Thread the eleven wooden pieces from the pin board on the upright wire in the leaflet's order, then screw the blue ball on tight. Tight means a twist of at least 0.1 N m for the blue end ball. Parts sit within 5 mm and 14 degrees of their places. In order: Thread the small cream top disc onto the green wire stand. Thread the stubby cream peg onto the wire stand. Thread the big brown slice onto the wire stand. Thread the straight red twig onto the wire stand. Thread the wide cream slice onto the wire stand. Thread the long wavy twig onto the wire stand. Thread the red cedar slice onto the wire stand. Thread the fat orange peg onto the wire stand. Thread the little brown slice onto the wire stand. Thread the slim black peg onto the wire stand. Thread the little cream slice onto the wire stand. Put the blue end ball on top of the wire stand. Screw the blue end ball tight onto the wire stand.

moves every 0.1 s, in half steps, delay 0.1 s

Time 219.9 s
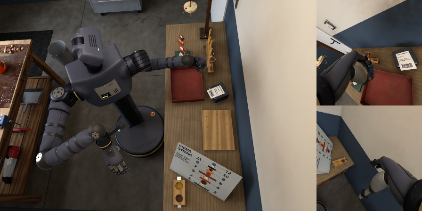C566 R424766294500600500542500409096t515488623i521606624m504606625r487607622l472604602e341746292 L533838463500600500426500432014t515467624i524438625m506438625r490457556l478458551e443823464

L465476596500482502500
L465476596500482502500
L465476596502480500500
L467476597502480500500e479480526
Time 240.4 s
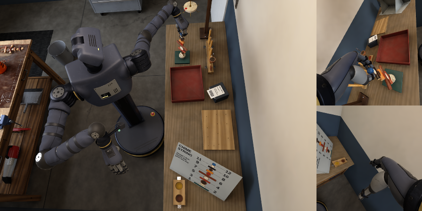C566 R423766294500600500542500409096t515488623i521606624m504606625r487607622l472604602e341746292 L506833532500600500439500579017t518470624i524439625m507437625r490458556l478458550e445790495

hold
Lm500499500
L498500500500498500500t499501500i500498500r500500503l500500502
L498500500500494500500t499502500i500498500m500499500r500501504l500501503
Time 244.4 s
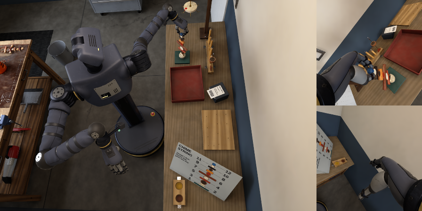C566 R423766294500600500542500409096t515488623i521606624m504606625r487607622l472604602e341746292 L506833533500600501418500558014t516468624i523439625m505439625r490458556l478458551e440795492

L502500499498542500500t499493498i500503499m500503499r500499500
L502500499500524500500t500499500i500501500m500501500r500499500
L502500499500512500500t500501500i500499500m500499500r500501500
L502500499500506502500t500502500i500497500m500497500r500501500
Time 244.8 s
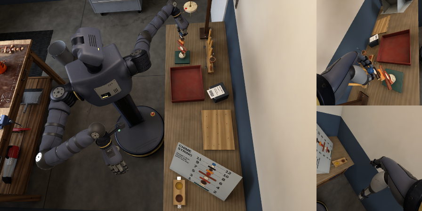C566 R423766294500600500542500409096t515488623i521606624m504606625r487607622l472604602e341746292 L506833532501600500438500578016t517469624i524438625m505439625r490457556l478458551e445791494

Lt499503500i500496500m500496500
L500500500i500496500m500496500
hold
L500500500500498500500i500498500m500498500r500501502l500501501
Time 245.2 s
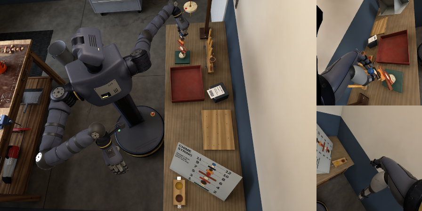C566 R424766294500600500542500409096t515488623i521606624m504606625r487607622l472604602e341746292 L507833532500600500439500579023t516472624i524434625m505434625r490458556l478458551e446791495

L500500500500494500500t499501500r500501504l501503503
L498500500500488500500t499502500m501499500l501502505
L498500500500474500500m501499500r500501506l500501503e485524486
L500500500500456500500l500500502
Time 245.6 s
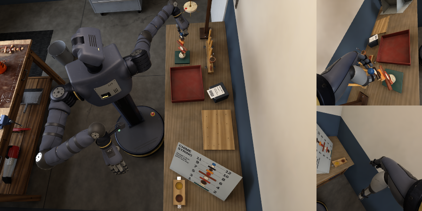C566 R423766294500600500542500409096t515488623i521606624m504606625r487607622l472604602e341746292 L506833532500600500433500575026t515474624i524433625m506433625r491459560l479461555e444793493

L500500500500430500500r499500504l500500502
L498500500500410500500
L498500500500402500500r500500502l500500502
L500498498500402500500r500500501e462554444
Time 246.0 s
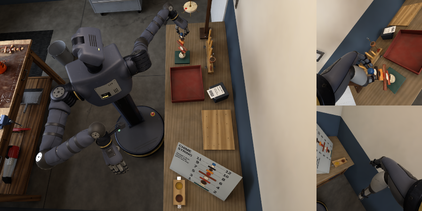C566 R423766294500600500542500409096t515488623i521606624m504606625r487607622l472604602e341746292 L506833533499600500404499526027t515474624i524433625m506432625r490460565l478461557e432804484

L500500498500404500500l501500502
L502502500500402500500e494548447
L502502500500402500500
L502500500500402500500e531542458
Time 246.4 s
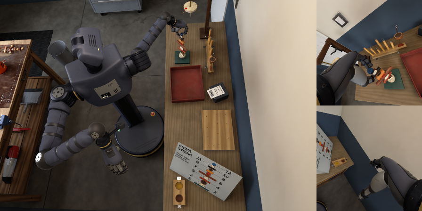C566 R423766294500600500542500409096t515488623i521606624m504606625r487607622l472604602e341746292 L506833532500600500412500453027t515474624i524433625m506432625r490460566l479461559e431815472

L500500500500402502500
L500500498500402502500
L502500499500404502500
L502500500500412502500t500495500i500504500m500504500
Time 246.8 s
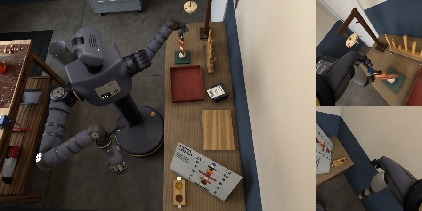C566 R423766294500600500542500409096t515488623i521606624m504606625r487607622l472604602e341746292 L506833532501600499467500406027t515474624i524433625m506432625r490460566l479461560e443821465

L502502500500434502500
L502502500499458504500i500505500m500504500
L500502500499478504500i500501500m500501500
L500500500500492502500t500495498i500501499m500501499r500500499l500500499
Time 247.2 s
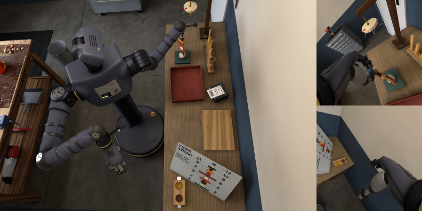C566 R424766294500600500542500409096t515488623i521606624m504606625r487607622l472604602e341746292 L507833533500600500511500401019t515471624i524437625m506437625r490460566l479461560e452822464

L500500500500500500500t501489497i499503499m500503499r500500497l500500497
L500500500500512500500t501487496i499505498m499505498
L500500500500526500500r500500497l501500497
L500500502500544500500t501488497i500505499m500505498r500500497
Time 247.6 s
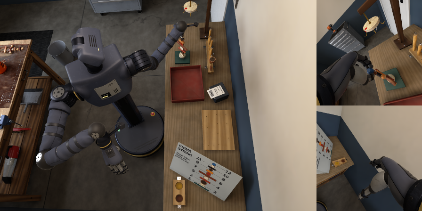C566 R424766293500600500542500409096t515488623i521606624m504606625r487607622l472604602e341746292 L507833532500600500506500400015t515468624i523438624m506438624r490460563l479461557e450822464

L500500502498572500500r500500497l501499498
L498500501500592500500r500500497l500500498
L500500502500598500500i499504499r500499497l500500498
L500500502500598500500
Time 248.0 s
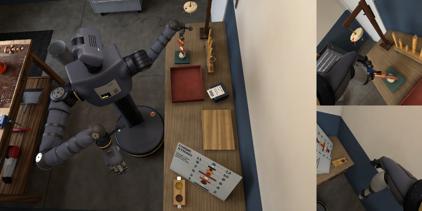C566 R423766293500600500542500409096t515488623i521606624m504606625r487607622l472604602e341746292 L506833532499600500451499413014t516468624i524439625m506438624r490460560l479461554e436819469

L500500502499598498500r500499498l500499498e454462536
L500500502499598498500
L501500502499598498500e491456547
L501500502499598498500t499488496i499505498r500499499l500499499
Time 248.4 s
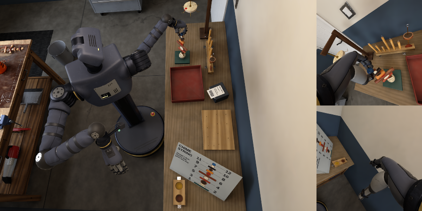C566 R423766294500600500542500409096t515488623i521606624m504606625r487607622l472604602e341746292 L506833532499600500405499469014t516468624i524439625m506438624r490459557l479460552e429810478

L502500500499598498500
L502500500500598498500e543448553
L502500500500600498500r499499499l500499500
L504498501498590500500
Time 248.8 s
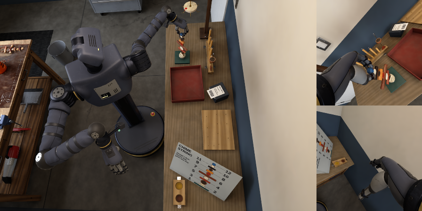C566 R423766294500600500542500409096t515488623i521606624m504606625r487607622l472604602e341746292 L506833532500600501409500542014t516468624i524439625m506438624r490458557l478459551e437798489

L504498501498566500500
L502498499500542500500t500493498i499503499m500503499
L502498499500524500500t500499500i500501500m500501500
L502498499500512500500t500501500i500499500m500499500
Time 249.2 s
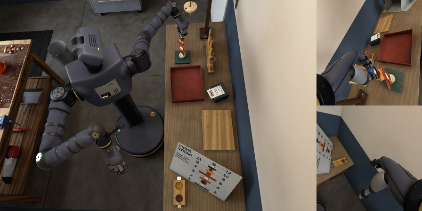C566 R423766294500600500542500409096t515488623i521606624m504606625r487607622l472604602e341746292 L506833533500600500436500577015t516468624i523438625m506438624r490458556l478458551e444791494

L502500499500506500500t499502500i500497500m500497500
Lt499502500i500496500m500496500
L500500500i500498500
Lm500499500
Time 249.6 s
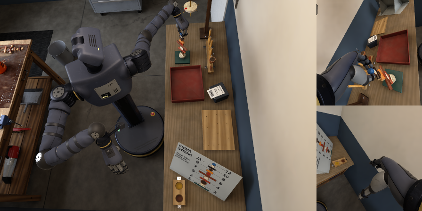C566 R423766294500600500542500409096t515488623i521606624m504606625r487607622l472604602e341746292 L507833532500600500439500579022t516471624i524435625m506434624r490458556l478458551e445790495

L500500500500498500500t499501499
L500500500500494500500
L500500500500488500500
L498500500500476500500r500501501l500501500
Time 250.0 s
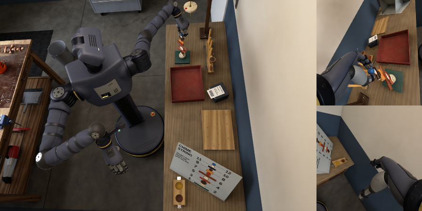C566 R423766294500600500542500409096t515488623i521606624m504606625r487607622l472604602e341746292 L507833532500600500436500577023t515472624i524435625m506434624r490458556l478458551e444791494

L500500500500456500500t500501500i500499500m500499500r500500502l501502503
L500500500500428500500t500501501i500498501r500501506l501503504
L498500500500410500500t500501501m500499501r500501505l501501505e446558452
L498498500500404500500t500501501m500499501r500500502
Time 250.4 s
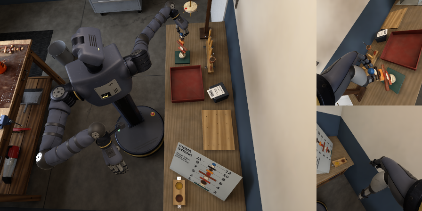C566 R424766294500600500542500409096t515488623i521606624m504606625r487607622l472604602e341746292 L507833533500600500410500544025t515474624i524433625m506433625r490459560l478461555e434800487

L500500498500402500500i500499500r500500502l500500502
L500500498500402500500r500500502l500500502e474550446
L500500498500402500500
L502500500500402500500r500500502l500500502e509544453
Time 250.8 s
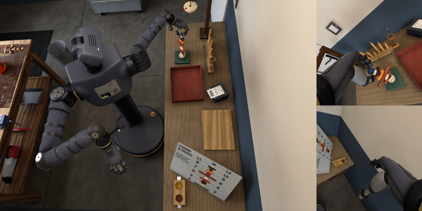C566 R423766294500600500542500409096t515488623i521606624m504606625r487607622l472604602e341746292 L506833532499600500404499471027t515474625i524432626m506432625r490459563l478461558e428811476

L502502500500404500500r500500502
L502502499500404500500l501500501
L500500500500402502500r500501501
L502500500500402502500
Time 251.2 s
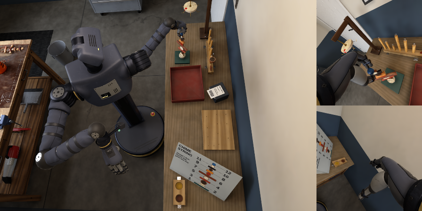C566 R423766294500600500542500409096t515488623i521606624m504606625r487607622l472604602e341746292 L506833532501600500450500414027t515474625i524432626m506432625r490459565l479461559e437819468

L502502500500410502500t500494500i500506500m500505500
L502502500499434504500
L502500499499458504500t500495500i500505500m500505500
L500500500500478502500t500496498i500501499m500501499
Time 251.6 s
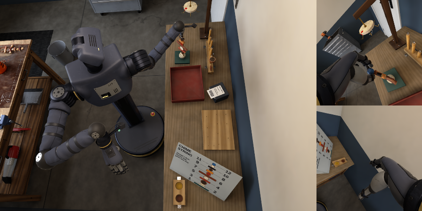C566 R424766294500600500542500409096t515488623i521606624m504606625r487607622l472604602e341746292 L507833533501600500506500400019t515471625i524437626m506437625r490460566l479461559e450821466

L498500500498492501500t501492497i499502498m500503498r500499498l500500498
L498502500498500501500t501489497i499503499m500504498r500500497
L500500500500512500500i499504499r500500497l501500497
L500500500500526500500t500490497i500505499m500504498r500500497
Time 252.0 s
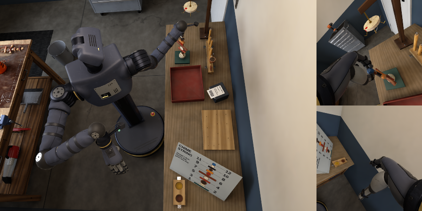C566 R423766294500600500542500409096t515488623i521606624m504606625r487607622l472604602e341746292 L507833532500600499511499401016t515468624i523438625m506437625r490460564l479461558e450821466

L500500502500544500500t500489497m499505498r500500497l501499498
L500500502500572500500r500500497l500500498
L500500502500590500500i499505499r500500497l500500498
L498500501500596498500t500487496m500506498l500500498
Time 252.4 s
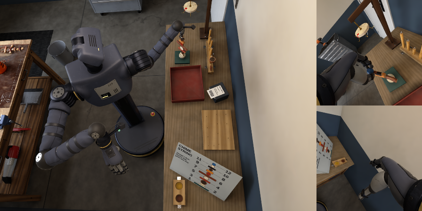C566 R423766293500600500542500409096t515488623i521606624m504606625r487607622l472604602e341746292 L507833532499600499468499405014t515468624i524439625m506438624r490460560l479460555e438819468

L500500502500598498500r500499497l500499498
L500500502500600498500l500499498e454462536
L500500502499600498500
L500500502499598498500e493456548
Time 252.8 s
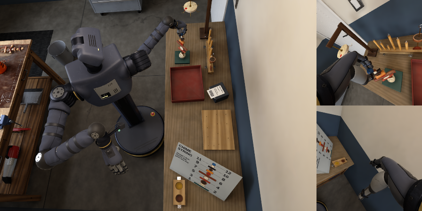C566 R423766293500600500542500409096t515488623i521606624m504606625r487607622l472604602e341746292 L506833532499600500412499452014t515468624i524439625m506438625r490459557l478459552e428811476

L501500502500598498500i499505498r500499499l500499499
L501500502500598498500
L501500502498598500500e559458547
L503500503498598500500r499498499
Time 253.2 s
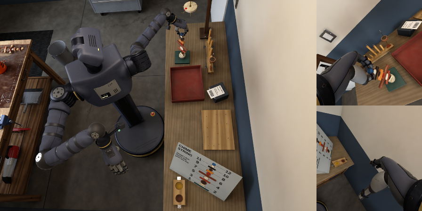C566 R423766293500600500542500409096t515488623i521606624m504606625r487607622l472604602e341746292 L506833532500600501403499524014t516467624i524439625m506438625r490458556l478458551e434801487

L504500501500590500500e566450542
L504498501500568500500
L504498501498544500500t499493498i499503499m500503499
L502498499500524500500t500499500i500501500m500501500r500501500
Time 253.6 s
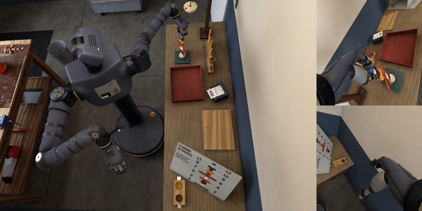C566 R423766294500600500542500409096t515488623i521606624m504606625r487607622l472604602e341746292 L506833533500600500433500574014t516468624i524439625m506438625r490457555l478458551e445792494

L502498499500512500500t500501500i500499500m500499500
Lt499502500i500498500m500497500
L502500500t499503500i500496500m500496500
hold
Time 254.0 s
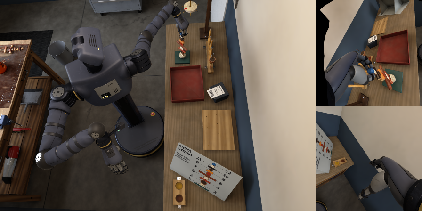C566 R423766294500600500542500409096t515488623i521606624m504606625r487607622l472604602e341746292 L506833532500600500439500579019t517471624i524437625m506436625r490458556l478458551e446791494

hold
L500500500500496500500t499501500i500499500m500499500r500501502l500501501
L500500500500490500500t499502500i500498500r500501503l501503503
L498500500500478500500m501499500r500501507l500501504
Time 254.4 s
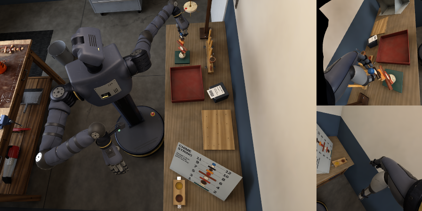C566 R423766294500600500542500409096t515488623i521606624m504606625r487607622l472604602e341746292 L507833533500600500437500578024t516473624i524434625m506433625r490459557l478459552e446792494

L498500500500462500500r500501506l501501503
L498500500500438500500r500500503l500499504
L498500500500414500500m500499500r500500502e447558455
L500500498500404500500r500500502l500500502
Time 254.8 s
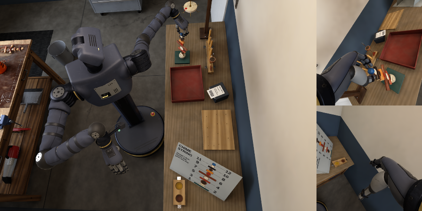C566 R424766294500600500542500409096t515488623i521606624m504606625r487607622l472604602e341746292 L506833533500600500413500549026t516474624i524432625m507432625r490459563l478460557e436801487

L500500498500402500500r500500502
L500500498500402500500r500500502l501500501e474552445
L500500498500404500500l501500501
L502500500500404500500e508544450
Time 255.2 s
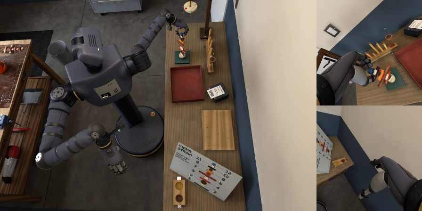C566 R423766294500600500542500409096t515488623i521606624m504606625r487607622l472604602e341746292 L506833532500600500403500476027t515474624i524432625m506432625r490460565l478460558e430812475

L502502500500402500500l500501501
L502502500500402500500
L502500499500402502500
L502500499500402502500
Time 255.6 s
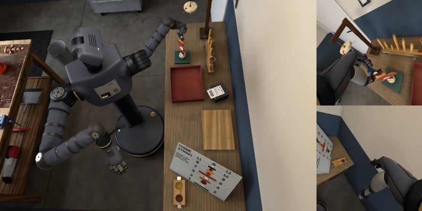C566 R423766294500600500542500409096t515488623i521606624m504606625r487607622l472604602e341746292 L506833533501600500445500416027t515474624i524432625m506432625r490460566l478461559e438820467

L502502500500406502500t500496500i500503500m500504500
L500502500500428502500t500495500i500504500
L500500498499452504500i500504500m500505500
L500500500497472503500t499499500i500502500m500501500
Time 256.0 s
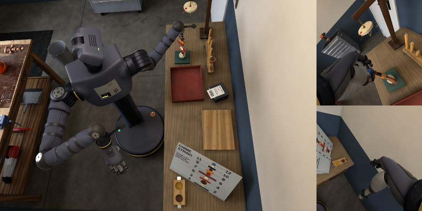C566 R424766294500600500542500409096t515488623i521606624m504606625r487607622l472604602e341746292 L506833532501600500504500400020t515471624i524436625m506435625r490460566l478461560e451822464

L500500500498488501500t500496499m500501500r500500499
L500502500500498502500t501491497i499502499m500503498r500500497l501500498
L500500500500508500500t501487496i499504499m500505498
L500500502500522500500r500500497l501500497
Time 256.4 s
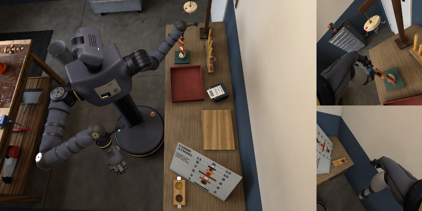C566 R423766294500600500542500409096t515488623i521606624m504606625r487607622l472604602e341746292 L507833532500600499512499401016t515468624i523437625m506437624r490460564l479461558e452822464

L500500502500538500500t501488497i499505499m499505499r500500497
L500500502500564500500l501500498
L500500502500586500500t500488496m500505498r500500497l500500498
L500500502500596498500l500500498
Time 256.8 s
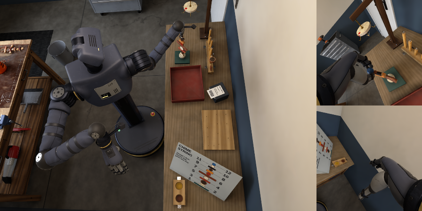C566 R423766293500600500542500409096t515488623i521606624m504606625r487607622l472604602e341746292 L506833532499600499474499403015t516468624i523438625m505438625r490460561l479461555e441821466

L500500502499600498500r500499497l500500498
L501500502499598498500e450466537
L501500502500598498500r500499498l500499498
L502500500500600498500e485456548
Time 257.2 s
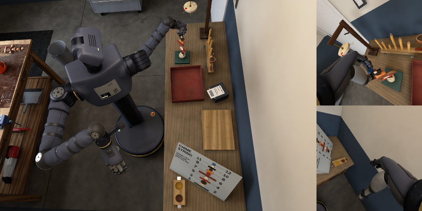C566 R423766294500600500542500409096t515488623i521606624m504606625r487607622l472604602e341746292 L506833532499600500415499447015t516468624i523438625m506438624r490459558l479461553e430813474

L501500502499598498500
L501498502499598498500t499488497r500499499l500499499
L502500500500598498500e538448554
L502500500500598498500
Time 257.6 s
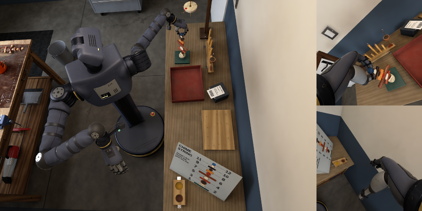C566 R423766294500600500542500409096t515488623i521606624m504606625r487607622l472604602e341746292 L506833532499600500402499519014t516468624i523438625m506438624r490458557l478459551e433802486

L502498500498596500500t498488496i500505498r499499499l500499499
L504498499498574500500
L502500499500548500500t499491497i500504499m500504499r500499500
L502498499500530500500t500497499i499501500m500501500r501500500
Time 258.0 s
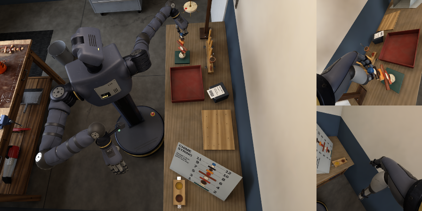C566 R423766294500600500542500409096t515488623i521606624m504606625r487607622l472604602e341746292 L506833533500600500431500572014t516468624i524438625m506438624r490457556l478458551e443792494

L502498499500516500500t500501500i499499500m500499500l500501501
Lt500502500i499498500m500498500r500501500
Lt500502500i500496500m500496500
Lt500502500i500496500
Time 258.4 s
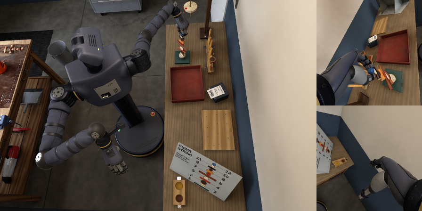C566 R423766294500600500542500409096t515488623i521606624m504606625r487607622l472604602e341746292 L506833533501600500439500579019t516471624i523436625m506436625r490458556l478459551e445790495

Lt500502500i500498500
hold
L498500500500496500500t499502500m500499500r500500503l501501502
L500500500500490500500i500499500r500501504l501501503
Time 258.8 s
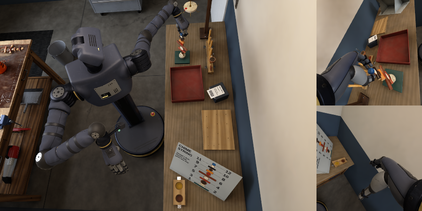C566 R423766294500600500542500409096t515488623i521606624m504606625r487607622l472604602e341746292 L507833532500600500438500579024t516473624i523434625m506434625r490458556l478459551e445791494

L500500500500478500500m500499500r500501507
L500500500500464500500i501499500l501501505
L498500500500438500500m500499500r500501504e458544469
L499500498500414500500r500500502l500500504
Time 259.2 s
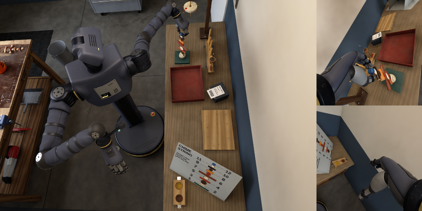C566 R424766294500600500542500409096t515488623i521606624m504606625r487607622l472604602e341746292 L507833533500600500422500563026t516474624i524433625m506433625r490459563l479461557e439797490

L499500498500404500500r500500502l500500502
L500498500500402500500e457554447
L500500500498402500500
L500502498498404500500e485548449
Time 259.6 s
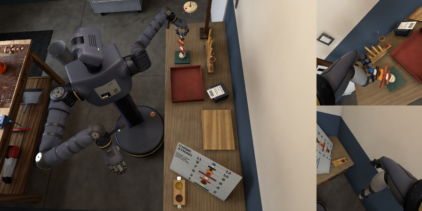C566 R423766294500600500542500409096t515488623i521606624m504606625r487607622l472604602e341746292 L506833533499600500400499494027t516474624i524432625m506432625r490460566l479461559e429808479

L502502499500404500500
L502500500500402500500e525542457
L500500500500402502500
L502500500500402502500
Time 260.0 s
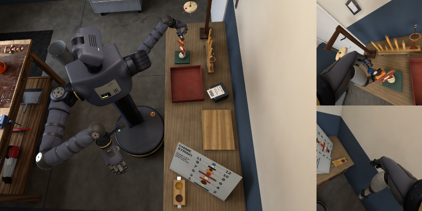C566 R423766294500600500542500409096t515488623i521606624m504606625r487607622l472604602e341746292 L506833533500600499431500428027t516474624i524432625m506432625r490460566l479461559e433818470

L502500500500402502500
L502502499500406502500t499497500i500503500m500503500
L502502499500428502500t499496500m500504500
L502500500499452504500t500496500i500504500m500504500
